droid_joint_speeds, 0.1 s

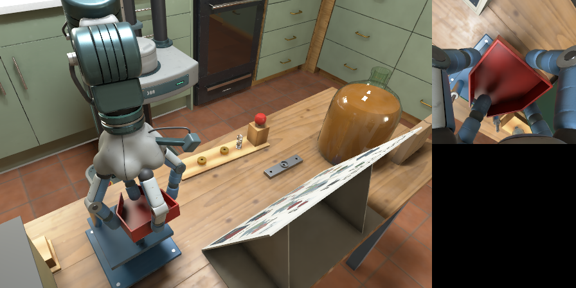R joints 60 -44 33 75 -3 62 79, 617 -271 925, 18 -2 -98, -4 -100 1, 85, tips 0 -52 157, 50 0 157, 0 52 157, -39 0 155. Torso joints 517. Base. Camera 930 -387 1354, -57 49 -66, 62 78 5

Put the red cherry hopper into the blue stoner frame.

[0.09, 0.07, 0.12, 0.09, -0.14, -0.17, 0.15, 0.56, 0.000, 0.000, 0.000, 0.000, 0.000, 0.000, 0.000, 0.000, 0.000, 0.000, 0.000, 0.000, 0.000, 0.000, 0.000, 0.00]
